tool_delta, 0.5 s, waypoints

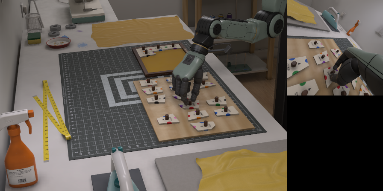R 129 757 1521, 0 100 0, -74 0 -67, 6, tips 19 39 148, 21 75 149, 8 52 89, -13 48 79. Base. Camera 795, -2 44 90, 100 5 0

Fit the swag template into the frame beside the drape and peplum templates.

R500500502500500500494t500502500i500497501m500500502r500501501 B500500500
